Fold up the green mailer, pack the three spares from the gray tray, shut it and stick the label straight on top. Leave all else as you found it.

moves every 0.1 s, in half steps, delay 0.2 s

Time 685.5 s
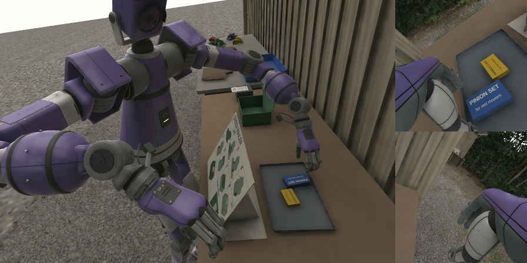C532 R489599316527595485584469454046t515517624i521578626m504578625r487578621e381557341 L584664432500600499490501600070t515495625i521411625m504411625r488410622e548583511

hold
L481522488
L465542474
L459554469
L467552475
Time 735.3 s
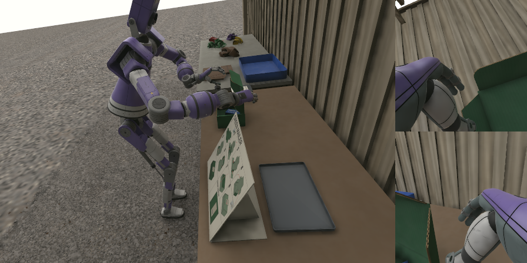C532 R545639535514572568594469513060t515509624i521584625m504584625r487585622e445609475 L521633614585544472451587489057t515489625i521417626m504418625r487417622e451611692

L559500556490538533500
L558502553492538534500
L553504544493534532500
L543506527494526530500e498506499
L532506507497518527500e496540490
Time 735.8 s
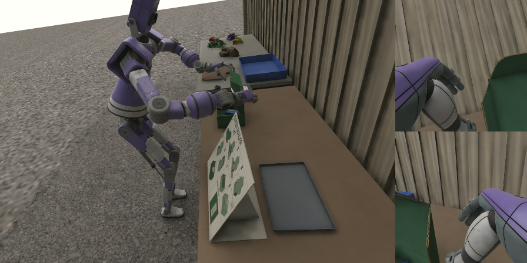C532 R545639535514572568594469513060t515509624i521584625m504584625r487585622e445609475 L535634627555562443427568503058t515490625i521416626m504417625r487416622e444592703

L524508499498514525500e493560482
L523506501497512523500e500556478
L532506501496516531500e525544472
L541508491495520537500e552528464
L539514469496518531500e563518459
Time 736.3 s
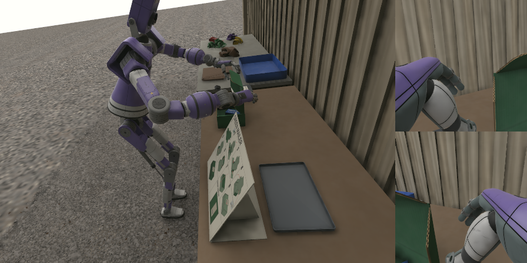C532 R545639535514572568594469513060t515509624i521584625m504584625r487585622e445609475 L542636629529570434414549514058t515490625i521416626m504417625r487416622e444601701

L530514454498512521500e556512461
L515512465500506511500
hold
L500502500
hold
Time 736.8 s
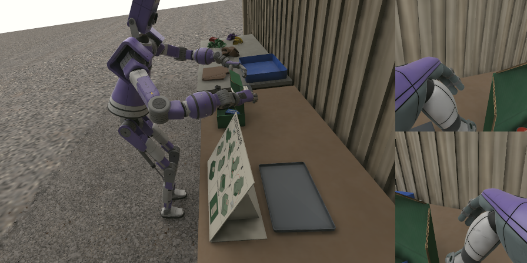C532 R545639535514572568594469513060t515509624i521584625m504584625r487585622e445609475 L549639621506571430408531523058t515490625i521416626m504417625r487416622e456606691

hold
Le506480507
Le512464512
Le512458512
Le513462510
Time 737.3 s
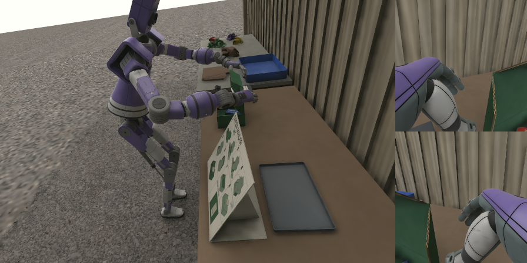C532 R545639535514572568594469513060t515509624i521584625m504584625r487585622e445609475 L549639621507572430408531523058t515490625i521416626m504417625r487416622e457605692

Le512464507
Le511468505
Le512468503
Le513470501
Le511474500
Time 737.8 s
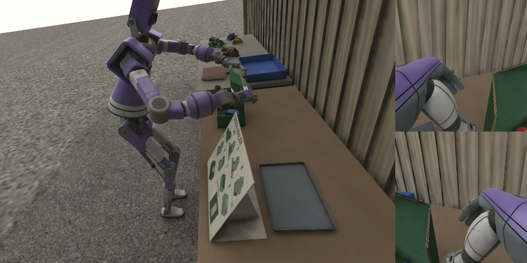C532 R545639535514572568594469513060t515509624i521584625m504584625r487585622e445609475 L549639621507571430408531523058t515490625i521416626m504417625r487416622e460595694

Le511474500
hold
Rt500501500i500499500r500499500 Lt500499500i500499500m500501500r500501500e509476499
R500494511t500502500r500496500 L498496488m499500500r500503500
R498490530t500510500i500495500m500497500 L497490471t501494500i500502500m500501500
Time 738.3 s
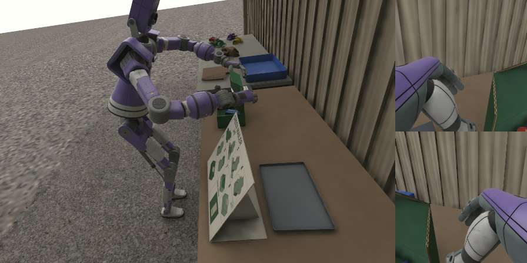C532 R545640535514572568594469513060t515509624i521584625m504584625r487585622e445609475 L549639621507572430408531523058t515490625i521416626m504417625r487416622e462589694

R497488542t500503500i500497500r500498500 L493490456t500498500i500501500m500502500
R496488546t500507500i500496500r500499500 L494486452i500503500
R496490546t500498500i500499500m500498500 L494488452t500495499m500502499
R496494546 L492494453t501488498i500505499m500503499
R491498546501498498500t501496500i500501500e513494505 L487498453t502485498i500507499m500505500
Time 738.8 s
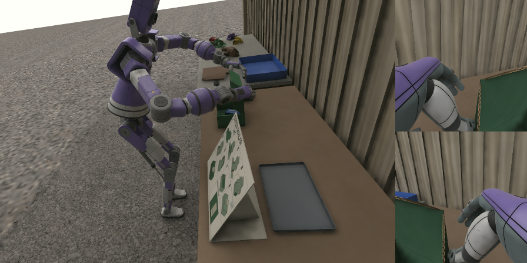C532 R544637543514572568594469513049t514516624i521580625m504582625r487581622e447608476 L548636613507572431408531523053t514487625i521418626m504419625r487419622e466584693

R486500542e507498503 L487498455499500497500t501506501i500500499m500500501
R476506531499500491500t502498500e491506496 L476504466499500491500t502512501i500497500
R462514517499502482500 L460514483498500484500t503514501
R453516508499500478500t504500500 L451516497498500480500t504508500
R452516506500500478500 L452518501499500478500m500499500
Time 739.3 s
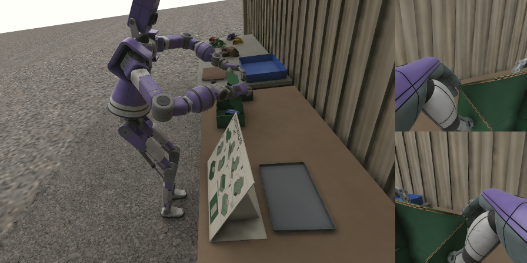C532 R540637553517571568593465513053t513512624i521580625m504581625r487581622e448607476 L543637602510571431409535523051t513486624i521420625m504421625r487419622e469585690

R455520505500500478500t503501501 L454520500499500476500
R455526503499500476500 L454524500498500475500t501499500i500501500m500501500r500502500
R457528503499500476500i500499500 L456528501498500475500t500492500i500504500m500503499r500506500
R460534502499500476500 L459534500498500475500t500487499i500506500m500504499
R466540503499500476500t501501500 L465540500498500475500t501485499i500508500
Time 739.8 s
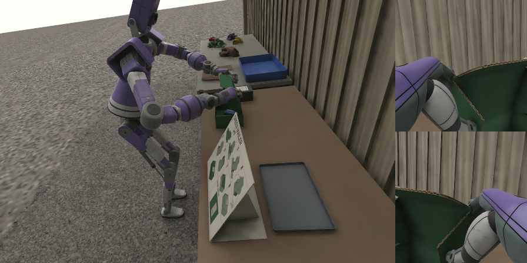C532 R529642554532567567583446514054t516512625i521582625m504580625r487581622e436614474 L532641603524567430419553523056t515491624i521419625m504420625r487420622e454603695

R473544502499500478500t500504499m500499500r500495500 L471544503497500477500t501491500i500506500
R475546502498500480500t500508499i500495500m500498500 L472550503499498478500i500506500m500503500r500504500
R478546501500500480500 L475552502498498480500t501499500r500505500
R484534502500500485500m500498500r500497500 L482542501499498487500t501501500i500504500
R493516501t501503500m500498500r500497500 L492524499501500494500t501502500i500502500
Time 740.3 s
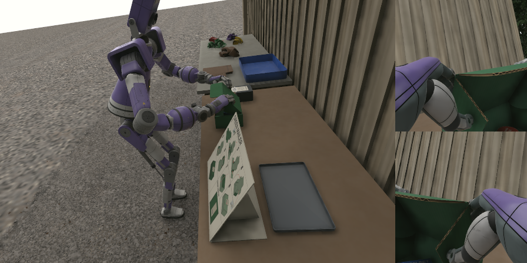C532 R521652554545560567570431515049t515516624i521581625m504579625r487577622e426621476 L524651603538559429432570522041t515479624i521422626m504424625r487427622e431629685

R499504502t501502500m500498500r500497500 L498508499m500501500
Rt501501500m500498500r500499500 Lt501502500
Rt501501500
R502498496t501501500 Li500501499
R502484475497502503500t501497500i500502500m500503500r500504500 L501502498
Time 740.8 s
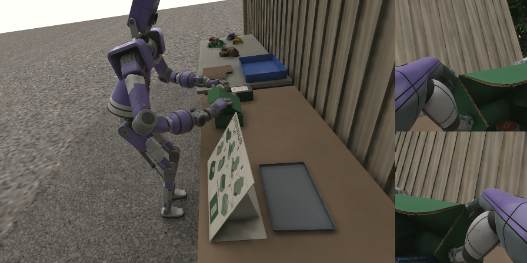C532 R520655554548557567567427515045t514517624i521578625m504577625r487574622e425623478 L523654604541557429435573522043t514482624i521423626m504425625r488430622e424637677

R502466451495504507500t501490500i500509500m500510500r500512501 Lt501501500
R500454459487506514500t501485500i500514500m500515500r500516500 Li500501500
R495452487479508524500t501487500i500512500m500513500r500515499
R490452504475510528500
R488452503472512529500t500497500
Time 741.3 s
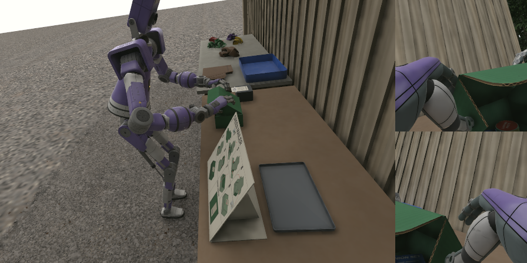C532 R520649547545565561573433517069t515505624i521589626m504589625r487588622e422618473 L523654603541557429435573522044t514483624i521423625m504424625r488430622e424637677

R491452501472512529500r500501500
R493454506471512531500 Lm500501500
R491470531471514533500
R489488561469514537500
R488494580466514538500
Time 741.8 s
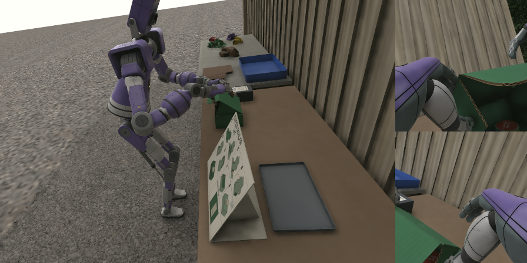C532 R517637548530587539589460521078t515500624i521593625m504593625r487594621e422626480 L523654603541557429435573522045t514483624i521423625m504424625r488430622e424637677

R487496586464514539500
R487498586464514539500
R487500586465514537500
R493518582473510528500
R503536575485506515500t500502500i500498500m500498500r500497500
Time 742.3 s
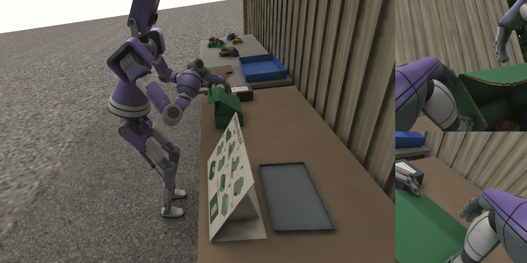C532 R513636568501600509599498515078t515500624i521593625m504594625r487594621e452631502 L523655603541557429435573522045t514483624i521423625m504424625r488430622e424637677

R503536549t500505500i500495500m500495500r500494500
R500520520t500505500 L502500501
R499512502t500505500i500496500m500495500r500496500 L506494516t501502500i499499500m500499500r500497500
R498510499501500498500t500507500i500496500m500498500 L514488534t501505500i500496500m500495500r500491500
R498508499t500501500i499500500 L524488536504508500500t501506500i500494500m500492500r500487500
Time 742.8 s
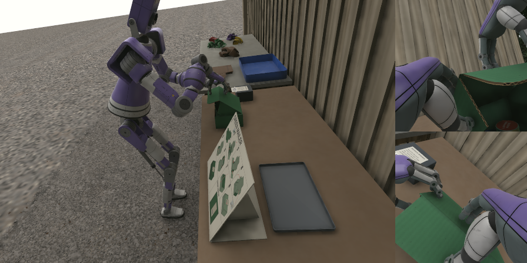C532 R512642581491600499599509511069t515505624i521588625m504589625r487589621e463630520 L523654604541557429435573522045t514484624i521423625m504424625r488430622e424637677

R498510499t500505500i500497500m500499500r500495500 L534494528513516501500t501505500i500494500r500489500
R498510499499500497500t500506500i500496500m500498500 L547504511524528499500e583462520
R498510499t500507500i500495500m500497500r500495500 L555514498533540499500e607460504
R498508499501500498500t500506500i500495500m500496500r500496500 L559516490537546500500e620458488
R498508499502500496500t500506500i500494500m500496500r500496500 L559518490539546501500
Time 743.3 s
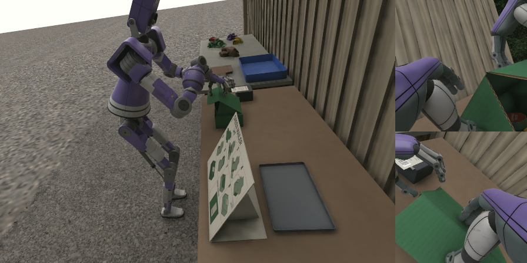C532 R512644581493600499599507511060t515511624i521586625m504586625r487583621e462631519 L531654610531566431440570540059t515491624i521416625m504416625r487416622e434631682

R498506499501500494500t500505500m500496500r500496500 L557518488539544499500
R498506499501500494500i500495500m500496500r500496500 L558518486539546499500
R498504499501500494500t500502500r500497500 L554518486537544500500
R500504500501500494500t500501500i500497500r500498500 L553514488535540500500
R500504500501500494500t500500499i500499500 L542522488531532498500
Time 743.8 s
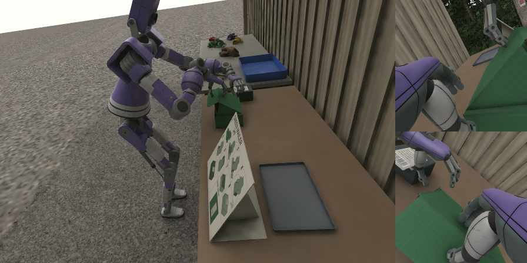C532 R512646581498600500599502511050t515516625i521581625m504581626r487577621e460632518 L545660607505586450466549580060t515491624i521416625m504416625r487415622e465620673

R498504499501500494500t500499500 L526536485527520494500
R497504501501500494500 L509554484518506493500
R497504501501500494500e494498489 L498564484509498493500
R497504501501500494500t500501500i500499500m500499500r500498500 L486556487
R500504500501500492500 L479532493499502502500
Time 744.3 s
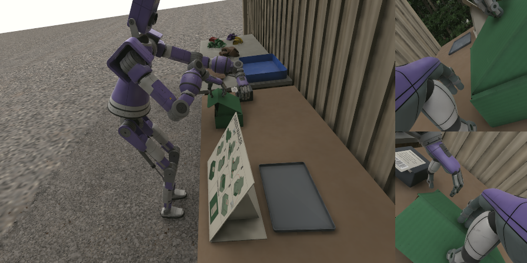C532 R511646581504600500599496511050t515514624i521580625m504580625r487576621e458633516 L552669604500595470485530594060t515491624i521416625m504416625r487415622e483610653

R500508500503500484500t500501500r500499500 L481514498
R500512500504500471500r500503500
R500516500505500463500t500499500m500501500r500505500
R500516500505500459500t500501500m500499500r500502500
R500514500504500460500t500501500i500495500m500495500r500496500 L500502500
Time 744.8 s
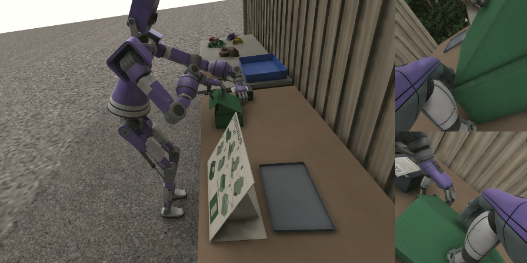C532 R512648581519598502598481510050t515514624i521579625m504579625r487576621e454634513 L548676603500595470485530594060t515491624i521416625m504416625r487415622e481614652

R502510501504500465500t500501500
R506508501504500471500i500495500m500495500r500497500
R506510501503500473500t501508500i500499500m500500499r500498500e478506484
R506508501503500473500t501510499i500499499r500498500
R506508501503500473500m500501500
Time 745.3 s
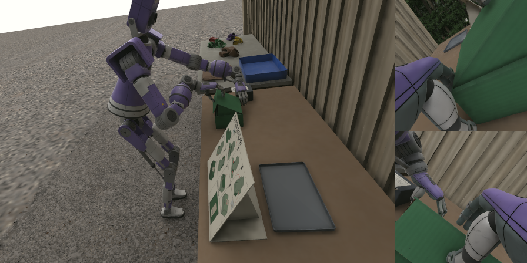C532 R513650581548588505587452509047t514511624i521574625m504574625r487573621e444638507 L548676603499595470485530594060t515491624i521416625m504416625r487415622e481614651

R506504501502500479500 Li501500501
hold
R506502501
R506502501501500498500 Li502501500
hold
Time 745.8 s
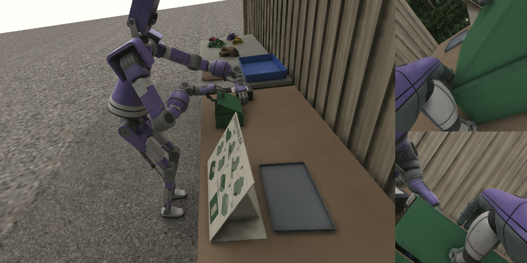C532 R514651581560580506579439509042t513517624i521573624m504575625r487571621e439639505 L549676603499595470485530594061t515491624i520415626m504416625r487415622e481614652

hold
L498502499500502500500i502501500
hold
hold
Li502501500
hold
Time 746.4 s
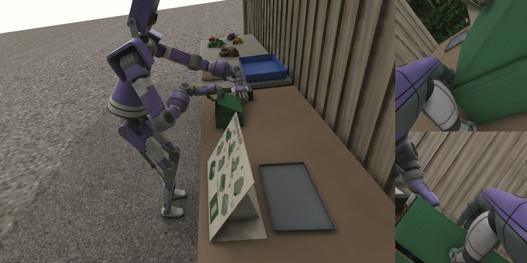C532 R514651581561579507579439509041t513518623i521573624m504575625r487571621e439639505 L549676603499595470485530594060t515491624i521416626m504416625r487415622e481614651

R504502500502500496500
R498518499502500486500
R491536501501500477500
R485540500500500489500t501501501i500501501m500501500r500502500
R483534499500500511500t501497501i500504501m500504500r500506500
R489522500497500527500t501495501i500505501m500505500r500509500
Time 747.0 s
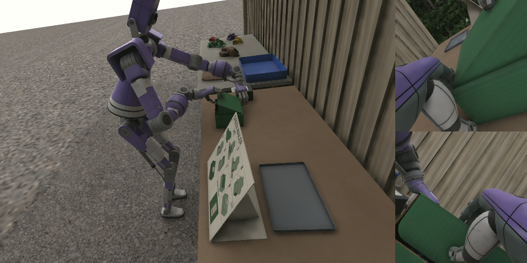C532 R513655581568573507573432508040t514519623i521574625m504575625r487572621e436640505 L549676603499595470485530594060t515491624i521416626m504416625r487415622e481614651

R492514499494500539500t500496500i500504500m500504500e526492505 L499498502
R491510501494500545500t500497500i500502500m500502500e535490509 L510478517501500498500
R491508501496500546500m500501500e536492513 L524450536501498498500i500500499
R493512501496500546500t500498500i500502500m500502500r500502500e534494517 L526428552
R493518501495500548500t500498500r500502500e537492520 L516418559499502502500t500496500i499502500m500502500r500502500
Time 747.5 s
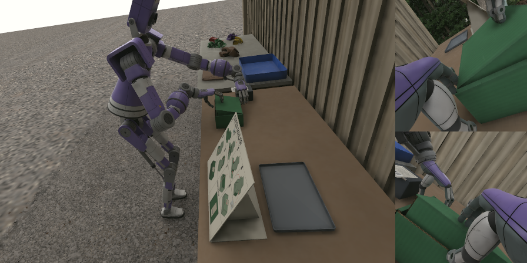C532 R509660581547588505587452510052t515514624i521581626m504581625r487580621e438640506 L549674604499595470485530594060t515491624i523416626m504416625r487415622e481613652

R496522500493500547500 L503432560495494502500t500491500i499508500m500508500r500508500
R497522501495500543500m500498500 L487460551490482498500t500487500i499513500m500512500r500512500
R499516502497500532500i500499500m500497500 L473484547488468493500t500489500m500511500r500512500
R498504499498498514500t500503500i500498500r500498500 L467492540490460487500t500496500i500501500m500500499r500505500
R501488487498492506500t500508500i500493500m500492500r500492500 L465498537489456485500t500502500i500500501m500501500
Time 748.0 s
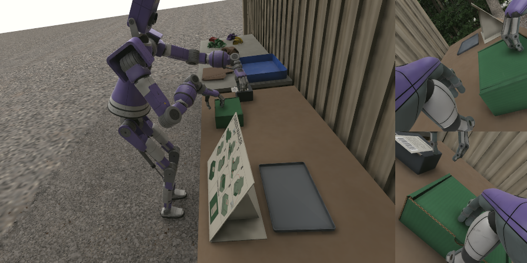C532 R507664581507600501599493511057t515512624i521583625m504585625r487582621e447638511 L551657619503594466477534591040t515481624i521427625m504426625r487425622e478608666

R510468472499482502500t500512500i500488500m500488500r500488500 L466498533489456485500t500498500i500502500m500503500r500501500
R528464455500468500500i500488500m500488500r500493500 L466498533489456485500t500496499m500503500
R537478444499454502500t500503500i500498500m500499500r500497500 L466498533489456485500t500500501i500502500m500501500
R541486439499448502500t501514497i500492498m500496499r500498500 L466500533489456485500t500499500
R541486439501448503500t500502500i500498500m500497500 L469500532489456485500t500493499i500504499m500502500
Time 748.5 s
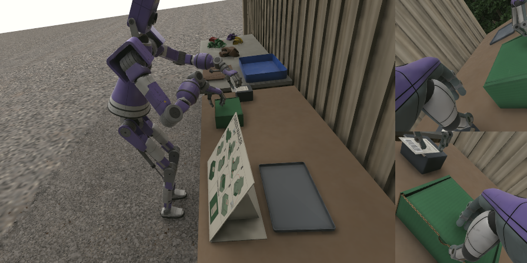C532 R510659574503600500596497528034t515523624i521571626m504573625r487572621e450633505 L543656629530589465449546573032t515477624i521430625m504429625r487429622e453613689

R533488449502458501500t501507498i500494499 L474500526491464485500t500499500i500501500m500500501
R527492457500466500500t500495501i500502501m500500501 L480496516492472488500t500495499i500503499m500502499e493442532
R524494465500472500500m500499500 L482496516493476491500t500503501i500498501m500501500e511436526
R526494465499470502500 L483498523493474491500m500501500e502452520
R530492454499462502500 L476502527492466488500m500499501
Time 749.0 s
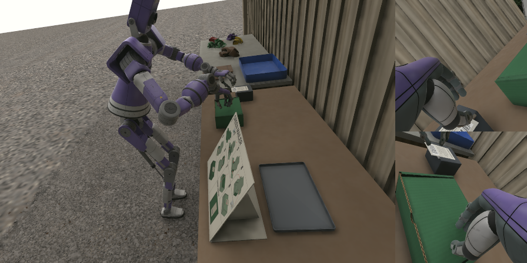C532 R518656561502600500578498562026t516528623i521568625m504570625r487570621e452621489 L537655635550581471435558549027t515473624i521433625m504431625r487429622e441605700

R537488444499454502500 L471500531491460485500
R540488437499448502500 L468502534491456485500
R539490438499448502500 L469502532491456485500
R541488439500446500500 L469502532491454485500
R537488448500452500500 L472500529490458487500
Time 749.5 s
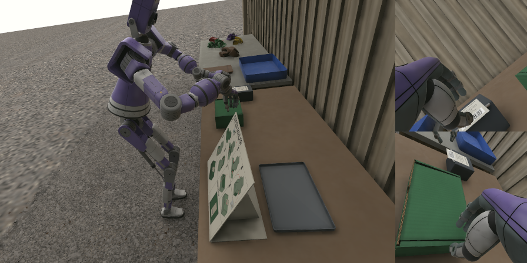C532 R527654548500600500549500587029t515525624i521569626m504569625r487570621e456612485 L531655644567573485431569522031t515476624i521430626m504430626r487429622e438599704

R522492468500470500500 L483500519495474491500
R507498490
R501500498498498499500
L500500500500500500500
hold
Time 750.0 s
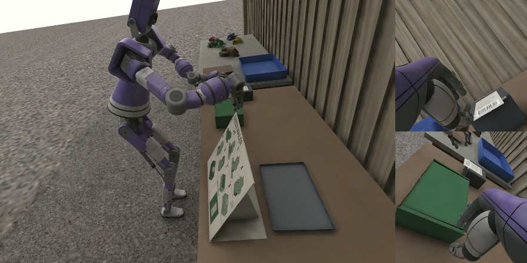C532 R533652539500600500524500597029t515525624i521569626m504569625r487570621e463608488 L526655649574567498433574502031t515476624i521430626m504430626r487429622e435603703

L503508497499500497500t500497500i500503500m500504500r500504500
L517536486499500491500t500494499i500504499m500502499
L531562478500498485500t500497500i500503500m500503500e527568457
L538560477500498478500t500495499i500504499m500502499
L539538484499500476500t500492498i500505499m500503499r500503500
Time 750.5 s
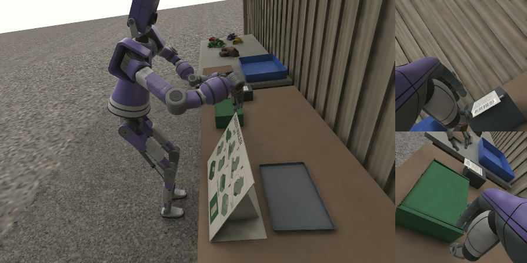C532 R533651539500600500523500597029t515525624i521569626m504569625r487570621e463608488 L528660647577564498436577502024t515472624i521433625m504433625r488433622e436606701

L535524489500500480500t500501500i500501500m500501500
L534518493499500487500t500498500i500501500m500501500
L532508496t500502502i500500501m500501501
L529502499t500498500i500501500m500501500
L518498499500500500500t501491497i500506498m500503499
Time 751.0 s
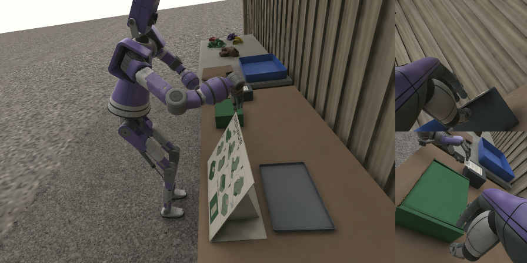C532 R533651539500600500524500597029t515525624i521569626m504569625r487570621e463608488 L538668644586550498450586501018t515469624i521437625m504435625r488436622e442620689

Lt500501500i500499500m500501500
L500500500i500498501
Lt499503502i500499501m500502501r500504500
Lt500498500i500504500m500504500r500505500
Lt500495500i500505500m500505500r500505500
